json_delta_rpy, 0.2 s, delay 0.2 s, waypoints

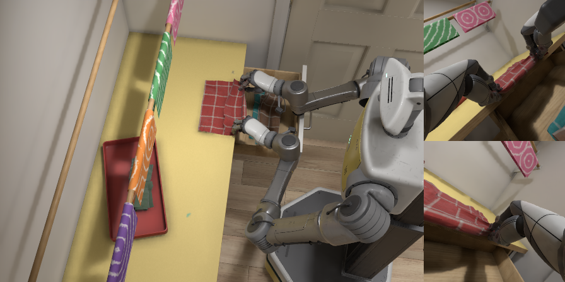R 523 -362 772, 60 -14 -79, 76 -19 62, 0, tips 17 43 135, 28 55 136, 6 58 137, -11 51 131. L 495 -177 773, 59 -20 -79, -74 26 -62, 0, tips 17 -40 135, 29 -52 135, 7 -58 137, -12 -53 132. Base. Camera 349 768 2441, 12 -46 -88, -97 -26 0

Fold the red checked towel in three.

{"right": {"position": {"x": 0.0, "y": -1.1, "z": -2.8}, "rotation": {"roll": 0.0, "pitch": 0.2, "yaw": -0.1}, "thumb": {"thumb_x": 3.6, "thumb_y": 30.0, "thumb_z": -13.6}, "index": {"index_x": -7.2, "index_y": -18.9, "index_z": -8.5}, "middle": {"middle_x": 0.1, "middle_y": -10.5, "middle_z": -5.3}, "ring": {"ring_x": 0.0, "ring_y": 0.7, "ring_z": 0.1}}, "left": {"position": {"x": 0.6, "y": 0.4, "z": -2.6}, "rotation": {"roll": 0.0, "pitch": 0.3, "yaw": 0.0}, "thumb": {"thumb_x": 3.7, "thumb_y": -32.0, "thumb_z": -13.9}, "index": {"index_x": -8.0, "index_y": 13.9, "index_z": -5.8}, "middle": {"middle_x": -1.4, "middle_y": 13.4, "middle_z": -6.3}, "ring": {"ring_x": 0.1, "ring_y": 0.4, "ring_z": 0.0}}, "base": {"forward": -0.2, "left": 0.0, "turn_left": 0.0}}
